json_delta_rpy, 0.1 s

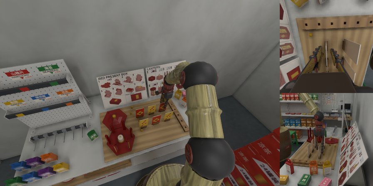R 637 -86 117, 0 0 -100, -98 -20 0, 31. Camera 58 182 945, 66 -7 -75, -11 -99 0

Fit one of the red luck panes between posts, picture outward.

{"arm": {"grip": 0.00}}
